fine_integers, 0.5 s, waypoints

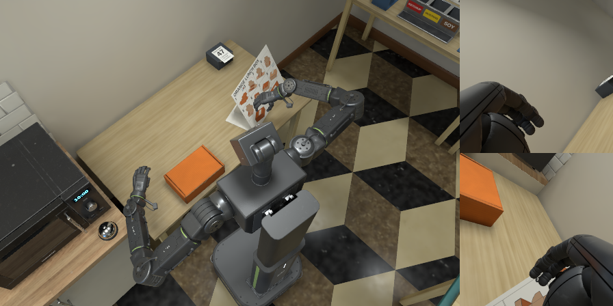R 440 -342 982, 10 14 -98, 57 81 18, 40, tips 13 13 104, 17 66 105, 3 66 105, -11 66 102, -23 68 92. L 485 277 955, 56 -49 -67, -51 44 -74, 35, tips 13 -16 104, 17 -63 105, 3 -63 105, -10 -64 102, -23 -66 92. Base. Camera -327 380 2437, 40 -27 -87, -59 -81 -2
43970,-34195,98236,9262,29354,2590,4026,1265,1289,10428,1746,6559,10539,326,6592,10524,-1056,6613,10211,-2323,6805,9195,48485,27722,95463,-10831,23619,-10532,3482,1265,-1574,10420,1733,-6299,10523,312,-6332,10526,-1034,-6352,10215,-2258,-6559,9201,0,0,0

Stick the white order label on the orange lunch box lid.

44099,-34266,98146,9265,29366,2599,4066,1274,1260,10431,1743,6603,10540,326,6603,10524,-1060,6647,10207,-2295,6851,9175,48608,27651,95422,-10822,23612,-10529,3522,1273,-1544,10424,1731,-6362,10511,314,-6342,10490,-1039,-6402,10211,-2263,-6541,9202,12380,-8127,-2397
